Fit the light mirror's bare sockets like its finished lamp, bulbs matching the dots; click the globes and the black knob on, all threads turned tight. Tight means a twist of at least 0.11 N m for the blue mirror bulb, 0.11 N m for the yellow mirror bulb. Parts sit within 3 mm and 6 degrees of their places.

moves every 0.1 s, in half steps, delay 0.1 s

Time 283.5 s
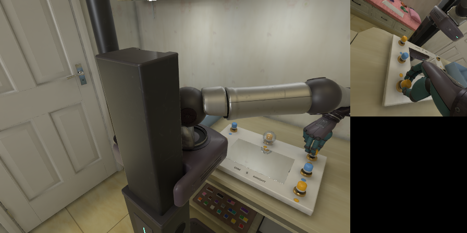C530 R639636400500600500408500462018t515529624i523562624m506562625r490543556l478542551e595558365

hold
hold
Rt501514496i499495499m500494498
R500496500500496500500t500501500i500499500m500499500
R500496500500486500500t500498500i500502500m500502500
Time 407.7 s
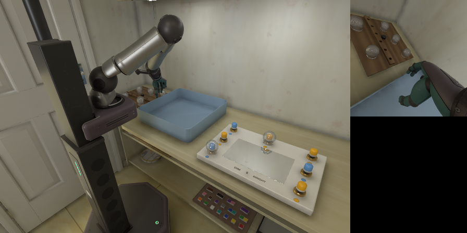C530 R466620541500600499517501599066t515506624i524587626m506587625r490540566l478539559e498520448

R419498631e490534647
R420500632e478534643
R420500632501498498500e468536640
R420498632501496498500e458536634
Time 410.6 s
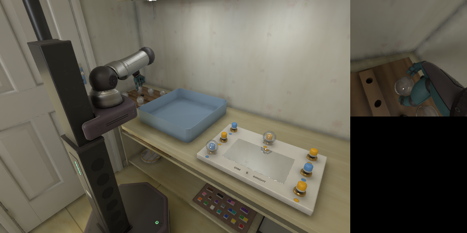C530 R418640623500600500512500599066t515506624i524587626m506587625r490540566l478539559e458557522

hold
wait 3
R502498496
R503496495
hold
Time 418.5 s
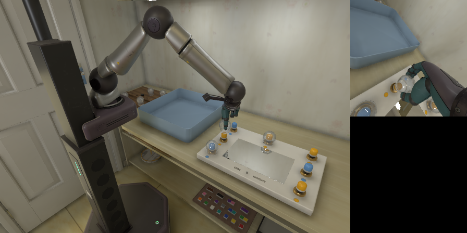C530 R555621436500600500522500598048t514516624i523578625m505578625r490543556l478542551e488511419

hold
hold
R496500503
R495500504
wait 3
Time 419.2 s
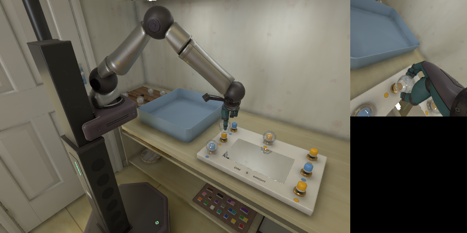C530 R555621436500600500522500598048t514516624i523578625m505578625r490543556l478542551e489511419

R497512501
R498528499
R498550499
R498560499
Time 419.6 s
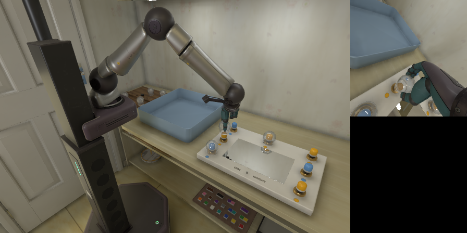C530 R555624436500600500522500598048t514516624i523578625m505578625r490543556l478542551e489512419

R497550501
hold
hold
hold
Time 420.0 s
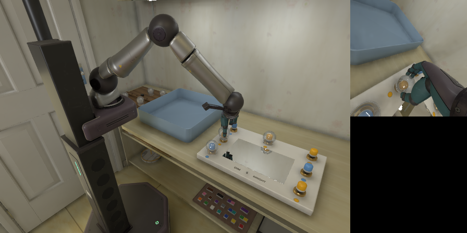C530 R555632436500600500522500598048t514516624i523578625m505578625r490543556l478542551e492517417

hold
R497504501
R499508502
R499512502
R500512500
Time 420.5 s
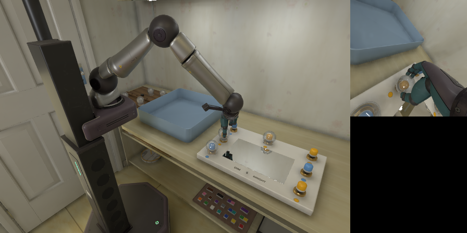C530 R555633436500600500522500598048t514516624i523578625m505578625r490543556l478542551e493518417

R498510499
hold
hold
R497498501
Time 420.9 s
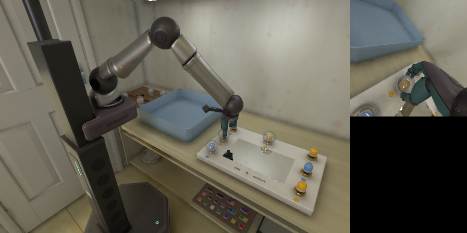C530 R555634436500600500522500598048t514516624i523578625m505578625r490543556l478542551e493518417

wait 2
R498504499t503540487i498479496m501480494
R498510499t503542486i498478495m500479493
R498516499
R498520499500502500500
R498526499
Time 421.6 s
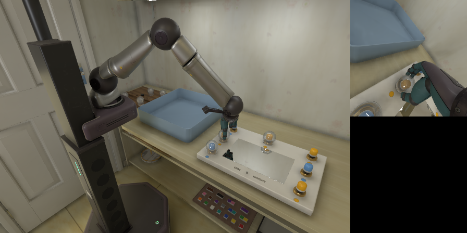C530 R555635436500600500522500598047t514516624i524578625m506578625r490543556l478542551e494519416

R498532499
R496532500t505543485
hold
hold
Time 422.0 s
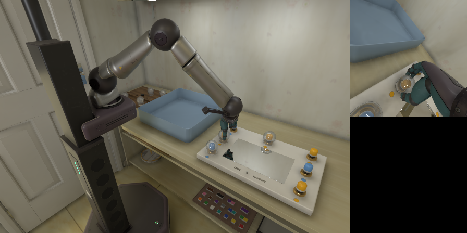C530 R555636436501600500522500597047t514515624i524577625m506578625r490543556l478542551e494520416

hold
R498518499
R498508499
R498502499
R498496499
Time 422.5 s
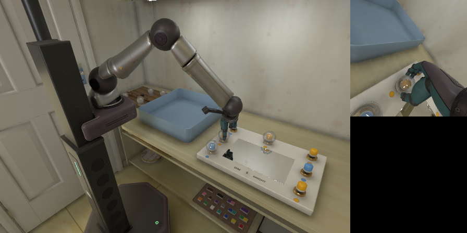C530 R555636436500600500522500597047t514515624i524577625m506577625r490543556l478542551e494520416

R498494499500500500500
R498492499
hold
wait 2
Rt502523496i499489499m500489498
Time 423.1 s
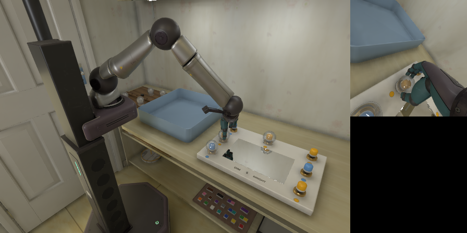C530 R555635436500600500522500597048t514515624i524578625m506578625r490543556l478542551e494519416

Rt500499500i500499500m500499500
Rt500498500i500502500m500502500
R498490499t500496500i500504500m500504500
R496472498t500490500i500510500m500510500r500499502l500499501
R495452502i500510500r500500504l501497503
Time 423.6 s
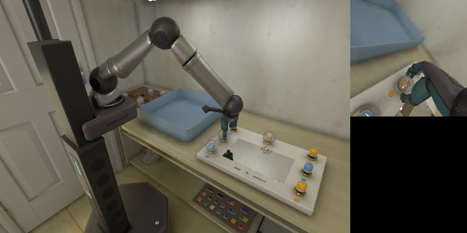C530 R555634436500600500522500597059t514510624i524584626m506584626r490543556l478541551e493518416

R490434510t501495500i500504500m500504500r500499504l501498505e477456521
R481430526t501500500r500497504
R463440555t501502500r500498504l500500502
R445454584r500499505l500500502
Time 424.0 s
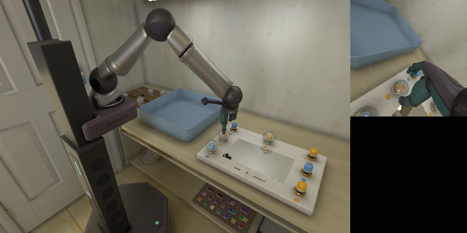C530 R554625438500600500522500597068t515505624i524588626m506588626r490540561l479539556e490512419

R428470606m501500500r500501503
R421480619r500500502l501500502
R416490623r500500501
R415494625l500500502
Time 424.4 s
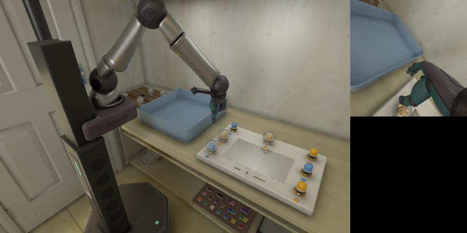C530 R543620455500600500522500597067t515506624i524588626m507588626r490540565l479539558e484503425

R415496625
R415498625500502500500l500500501
R415498625e479476543
R416498623e483480543
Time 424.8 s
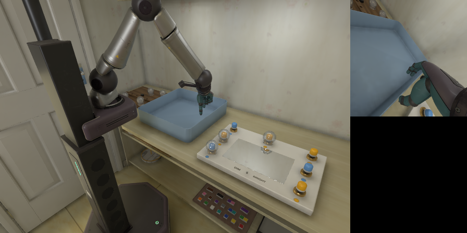C530 R529620478500600500523500597067t515506624i524588626m507588626r490540566l478539559e478496433

R416500623e487484541
R416500623e490490538
R416500623e496494537
R415498625e500500537
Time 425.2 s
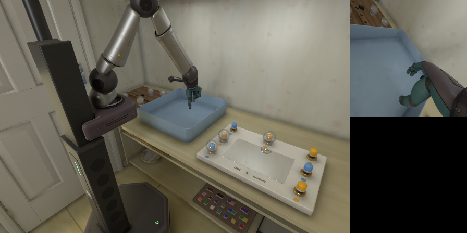C530 R518620495500600500523500597067t515506624i524588626m507588626r490540566l478539559e476494438

R416498623e507504536
R416498623e515512536
R416498623e522520535
R416498623e530530533
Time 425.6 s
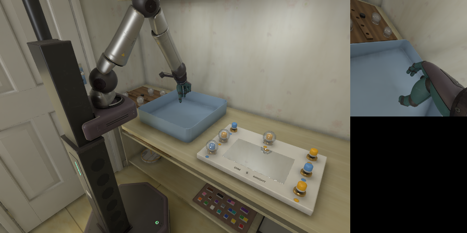C530 R505620515500600499523501597067t515506624i524588626m507588626r490540566l478539559e477495444

R416498623502502501500
R416498623
R416498623e533544560
R418498624e525542575
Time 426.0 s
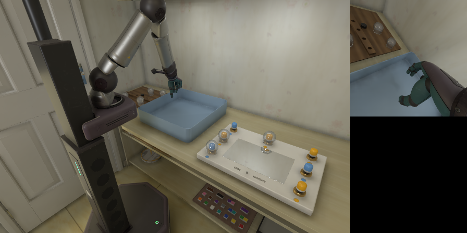C530 R492620535500600500524500597067t515506624i524588626m507588626r490540566l478539559e482499451

R418496624e513538587
R418496624e504536596
R416498623e495536600
R415498625e487538602
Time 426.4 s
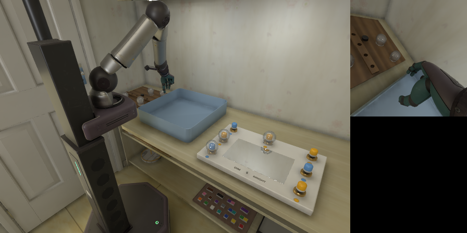C530 R479620555500600500524500597067t515506624i524588626m507588626r490540566l478539559e485505463

R416498623501502498500e479540605
R418498624e474544605
R418498624
R416500623
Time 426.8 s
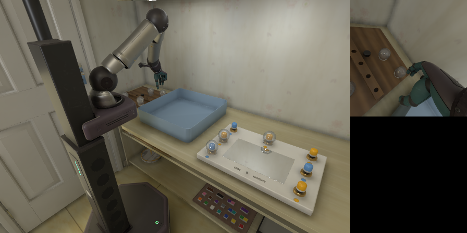C530 R466620576500600500525500597067t515506624i524588626m507588626r490540566l478539559e482511480

R417504621
R418510619
R422524617
R428536606
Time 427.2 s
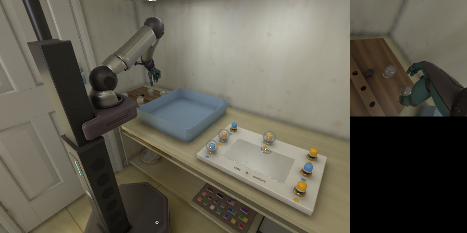C530 R453621596500600500525500597067t515506624i524588626m507588626r490540566l478539559e476520496

R445546579
R466550550
R485538524
hold
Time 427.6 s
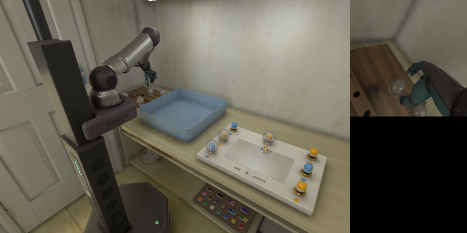C530 R445628608500600499525501597067t515506624i524588626m507588626r490540566l478539559e469531509

R497506501
hold
hold
hold
hold
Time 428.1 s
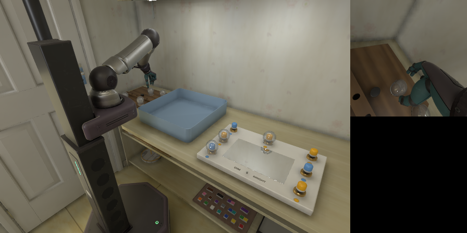C530 R444630609500600500525500597067t515506624i524588626m507588626r490540566l478539559e468533510

hold
R503496495
hold
R503496495
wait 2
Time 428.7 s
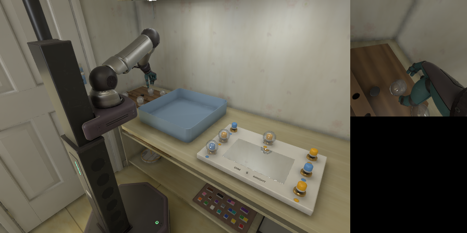C530 R445630609500600500525500597067t515506624i524588626m507588626r490540566l478539559e468533510

R497528496
R497554496
R497568496
R499558497
R499538497
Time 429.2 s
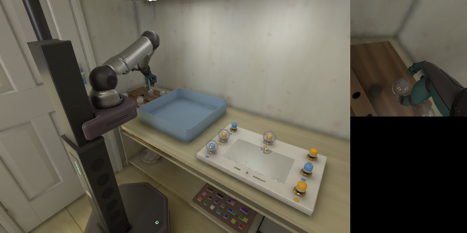C530 R444637609500600500525500597067t515506624i524588626m507588626r490540566l478539559e468536512

hold
hold
hold
hold
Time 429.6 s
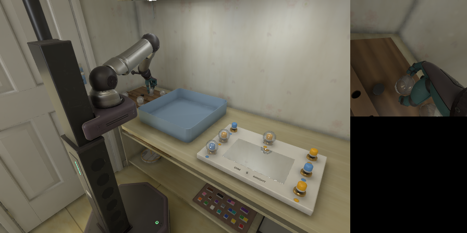C530 R444642609500600500525500597067t515506624i524588626m507588626r490540566l478539559e467539513

Rt500506500i500496500m500495500
hold
Rt500505500i500496500m500495500
Rt500504500i500496500m500495500
Rt500504500i500496500m500495500
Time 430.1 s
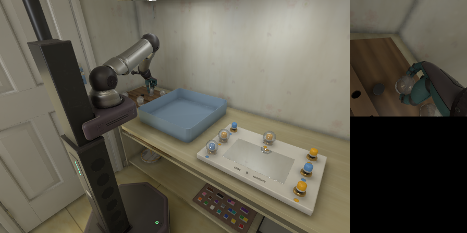C530 R444642609500600500525500597057t515511624i524584626m507583626r490540566l478539559e467539513

Rt500504500i500495500m500495500
Rt500499500i500495500m500500499
Rt499500500i500499500m500499500
Rt500513499i499495499m500494499r500500499l500500499
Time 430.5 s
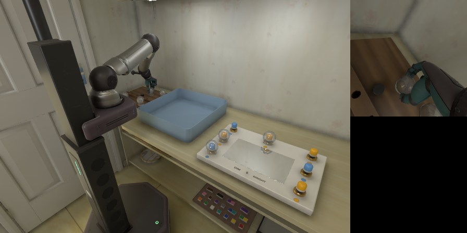C530 R444642609500600500525500597053t515511624i524579626m507580625r490540566l478539559e467539513

Rt502526496i499490498m499488497r500500497l501500497
Rt503533492i498485497m499484495
Rr500500497l501501497
R499494497t503532492i498483497m500483496r500500497
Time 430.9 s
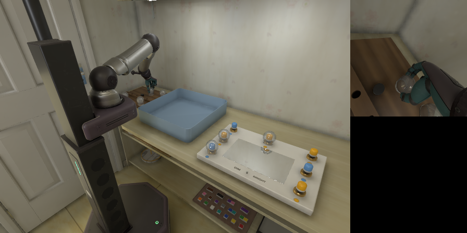C530 R444642609500600500525500597048t515515624i523578625m506578625r490540563l479539556e467539513

R499480497i499483497l500500498
R502460496500502500500r500500497l500500498
R507426492500508500500
R512398486500516500500r500501497l500501498
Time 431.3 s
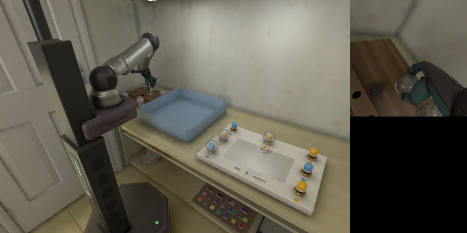C530 R445637608500600500526500596048t515515624i524578625m506578625r490540559l479540554e468536512

R522378473500522500500
R535372458499524502500
R554382436499526502500r499501498l500501499
R570398420500526500500
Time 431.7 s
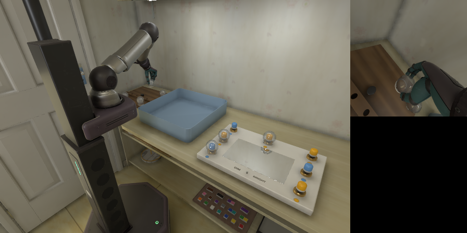C530 R448620604500600500536500593048t515515624i524578625m506578625r490541557l478541552e468526507

R584424405500528500500
R594448396500528500500r500502499
R598470389500528500500
R601486387498528499500e524450415
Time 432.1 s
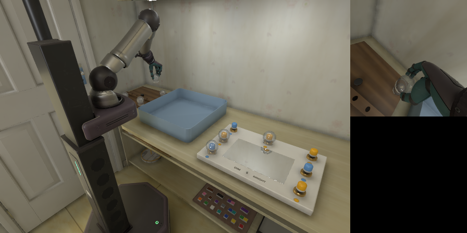C530 R461608590500600501550500587048t515515624i524578625m506578625r490543556l478542551e472512493

R602494385498528499500
R602498385498528499500
R602498385499526502500
R603498383500526500500
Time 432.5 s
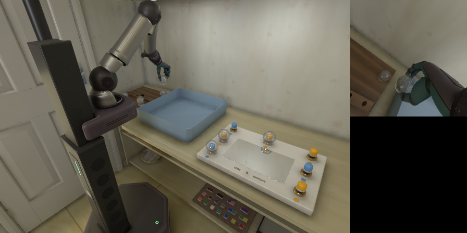C530 R478607572500600500563500578048t515515624i524578625m506578625r490543556l478542551e475504480

R603498383500528500500
R602498385500528500500
R602500385500528500500
R602500385498528499500
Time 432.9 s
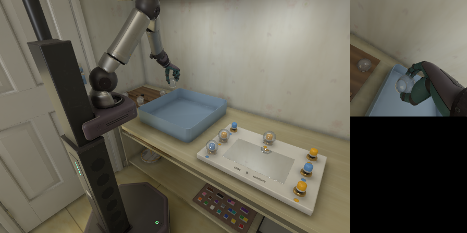C530 R496607552500600500575500566048t515515624i524578625m506578625r490543556l478542551e475497464

R602498385498528499500e500482434
R601498384498528499500
R602498385500526500500
R602498385500526500500
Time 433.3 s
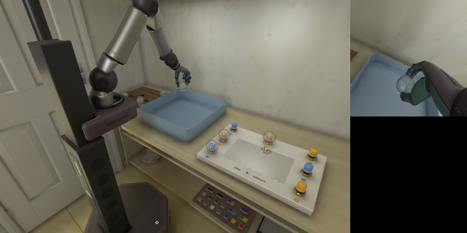C530 R513607534500600500584500554048t515515624i524578625m506578625r490543556l478542551e475494454

R602498385500528500500
R602498385500528500500
R602500385500528500500
R602498385500528500500
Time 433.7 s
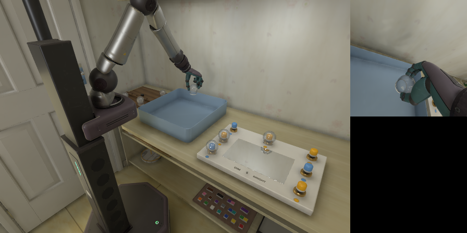C530 R529607516500600500591500540048t515515624i524578625m506578625r490543556l478542551e475493446

R600498386500528500500
R600498386498528499500
R600500386498528499500
R601498387500528500500
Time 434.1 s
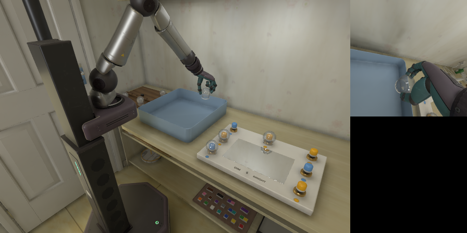C530 R543607500500600500596500528048t515515624i524578625m506578625r490543556l478542551e476494441

R602498385501528498500
R602498385501528498500
R601498387499528497500
R601498387498528499500
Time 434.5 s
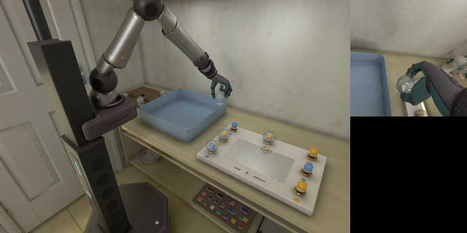C530 R560607482500600500599500513048t515515624i524578625m506578625r490543556l478542551e479497434

R600498386500526500500
R600498386500526500500
R601498384500528500500
R601498387501528498500
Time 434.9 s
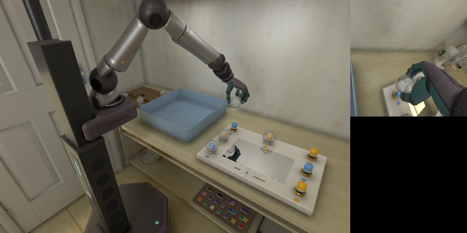C530 R576607464500600500600500498048t515515624i524578625m506578625r490543556l478542551e485504426

R600498386499528497500
R600498386499528497500
R600498386498528499500
R599500388500528500500
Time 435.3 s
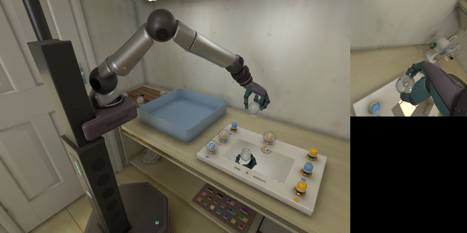C530 R593607446500600500598500482048t515515624i524578625m506578625r490543556l478542551e491513420

R595506390500526500500
R588510395501526498500
R568520419499520497500
R547524444
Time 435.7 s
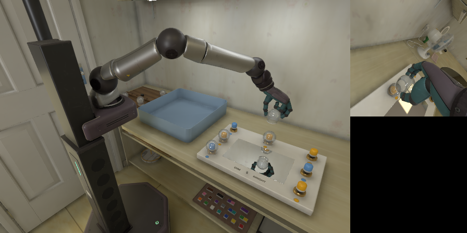C530 R608608429499600500595501468048t515515624i524578625m506578625r490543556l478542551e498527417

R524520470498506499500
hold
R503502495
hold
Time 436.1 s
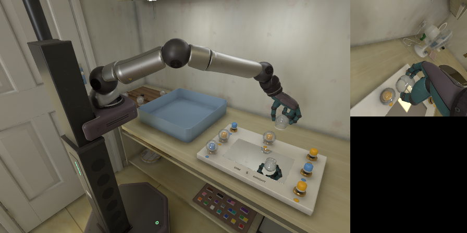C530 R613611423500600500594500465048t515515624i524578625m506578625r490543556l478542551e501535417

hold
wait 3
R495498502
R494496503
hold
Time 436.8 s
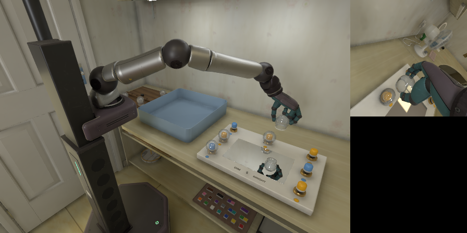C530 R613612423500600500593500465048t515515624i524578625m506578625r490543556l478542551e502535417

hold
hold
hold
B500496500
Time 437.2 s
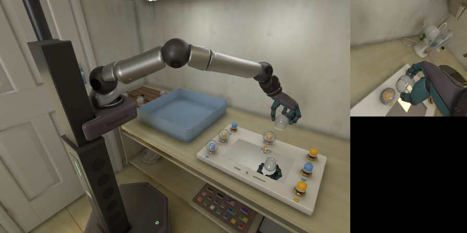C530 R613611424500600500593500465048t515515624i524578625m506578625r490543556l478542551e501535417

B500485500
B499470500
B499457499
B499449499
